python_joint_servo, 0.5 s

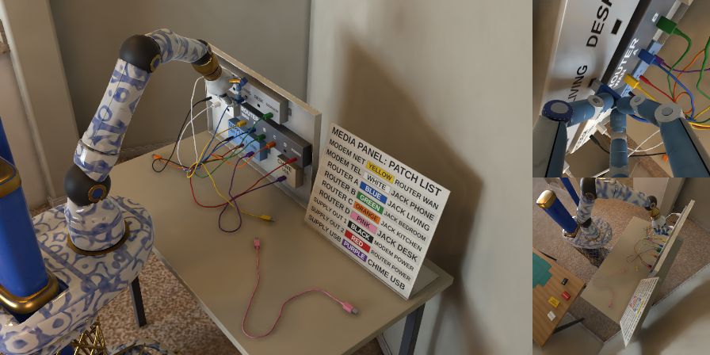R joints 11 30 27 92 -38 34 -129, 674 70 1067, 53 -3 -85, -82 24 -52, 5, tips 0 -19 146, 6 0 143, -7 0 143. Torso joints 571. Base. Camera -570 -1078 2030, 62 50 -60, 63 -78 0
arm.servo_j([0.184, 0.529, 0.471, 1.609, -0.658, 0.589, -2.251])
arm.gripper.move(0.005)
arm.move_thumb(0.000, -0.019, 0.146)
arm.move_index(0.006, 0.000, 0.143)
arm.move_middle(-0.007, 0.000, 0.143)
torso.move(0.571)
base.move(0.000, 0.000, 0.000)

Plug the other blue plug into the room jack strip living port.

arm.servo_j([0.189, 0.569, 0.479, 1.541, -0.650, 0.617, -2.284])
arm.gripper.move(0.008)
arm.move_thumb(0.000, -0.019, 0.147)
arm.move_index(-0.008, -0.002, 0.134)
arm.move_middle(0.007, -0.004, 0.134)
